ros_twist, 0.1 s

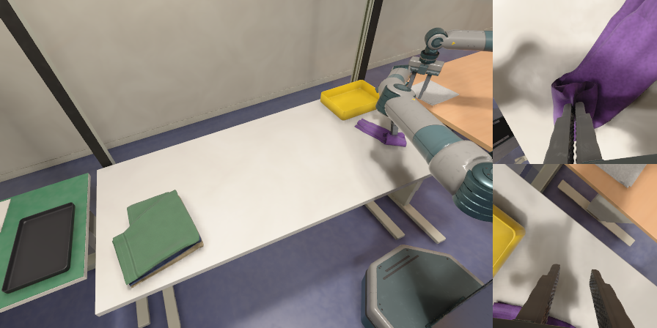R 642 -323 129, 0 0 -100, -91 -41 0, 44. L 554 -130 41, -42 27 -87, 73 -47 -50, 4. Base. Camera -36 863 886, 65 -26 -71, -46 -88 -9

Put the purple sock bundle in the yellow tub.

right_twist: {linear: {x: 0.000, y: 0.000, z: 0.000}, angular: {x: 0.00, y: 0.00, z: 0.00}}
right_gripper: {position: 0.044}
left_twist: {linear: {x: -0.003, y: 0.000, z: -0.001}, angular: {x: 0.00, y: 0.00, z: 0.00}}
left_gripper: {position: 0.024}
cmd_vel: {linear: {x: 0.000, y: 0.000}, angular: {z: 0.00}}
